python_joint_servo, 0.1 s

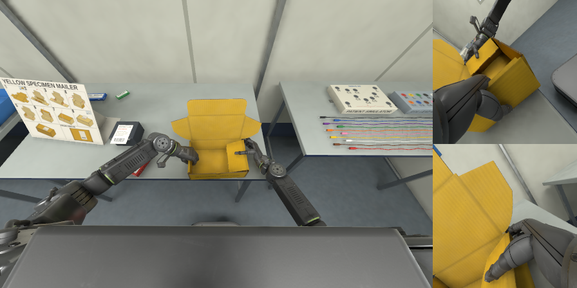R joints -5 23 -20 91 110 -13 -9, 492 -107 854, 34 92 -22, 94 -35 -3, 81, tips 15 -6 103, 18 89 104, 3 90 105, -11 91 102, -23 87 86. L joints 26 40 -50 95 75 -60 -56, 421 124 807, 0 1 -100, -6 100 1, 3, tips 13 -33 103, 17 -49 105, 3 -50 104, -10 -50 101, -24 -49 93. Torso joints 795. Base. Head 0 57. Camera 122 0 1451, 54 0 -84, 0 -100 0
right.servo_j([-0.090, 0.393, -0.343, 1.593, 1.915, -0.224, -0.158])
right.gripper.move(0.081)
right.move_thumb(0.015, -0.006, 0.103)
right.move_index(0.018, 0.089, 0.104)
right.move_middle(0.003, 0.090, 0.105)
right.move_ring(-0.011, 0.091, 0.102)
right.move_little(-0.023, 0.087, 0.086)
left.servo_j([0.446, 0.696, -0.878, 1.656, 1.304, -1.050, -0.977])
left.gripper.move(0.003)
left.move_thumb(0.013, -0.033, 0.103)
left.move_index(0.017, -0.049, 0.105)
left.move_middle(0.003, -0.050, 0.104)
left.move_ring(-0.010, -0.050, 0.101)
left.move_little(-0.024, -0.049, 0.093)
torso.move(0.795)
base.move(0.000, 0.000, 0.000)
head.move(0.005, 1.003)

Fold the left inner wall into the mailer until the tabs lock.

right.servo_j([-0.093, 0.383, -0.331, 1.587, 1.918, -0.237, -0.177])
right.gripper.move(0.080)
right.move_thumb(0.014, -0.007, 0.103)
right.move_middle(0.003, 0.090, 0.106)
right.move_ring(-0.011, 0.090, 0.102)
right.move_little(-0.024, 0.088, 0.086)
left.servo_j([0.443, 0.698, -0.874, 1.652, 1.308, -1.045, -0.977])
left.gripper.move(0.000)
left.move_thumb(0.019, -0.069, 0.079)
left.move_index(0.017, -0.027, 0.093)
left.move_middle(0.004, -0.040, 0.099)
left.move_ring(-0.010, -0.047, 0.100)
left.move_little(-0.022, -0.045, 0.092)
